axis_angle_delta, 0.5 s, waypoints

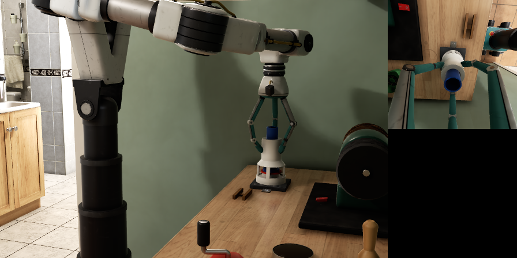R 478 131 109, 0 0 -100, -91 41 0, 47, tips 0 -29 198, 27 15 199, -26 16 199. Camera 770 -1193 384, -37 92 -16, 93 37 0

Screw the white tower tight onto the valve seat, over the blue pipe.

position: -0.1 0.1 0.1; rotation: -0.01 0.00 -1.00 53.9; gripper: 3.3; thumb: 0.0 3.6 -1.3; index: -4.8 -2.5 -2.2; middle: 4.5 -3.0 -2.2
